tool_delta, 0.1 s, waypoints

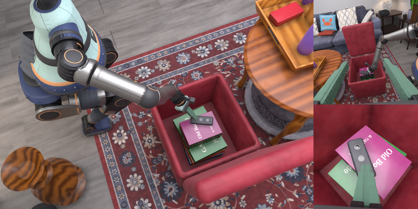R 111 1323 517, 52 80 -29, -50 1 -87, 0. L -93 689 969, 29 33 -90, -96 7 -28, 80. Camera 1641, -6 91 41, 100 7 0

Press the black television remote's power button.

R498499505500500500501 L500500500
